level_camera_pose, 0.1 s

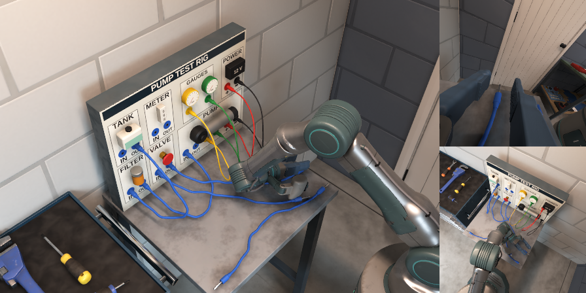R 270 1122 1025, 82 32 48, 54 -12 -84, 42. Base. Camera 2057, 0 71 70, 100 0 0
R567780506582532548554488416042 B500500500

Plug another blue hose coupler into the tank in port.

R568782506582531548554488417042
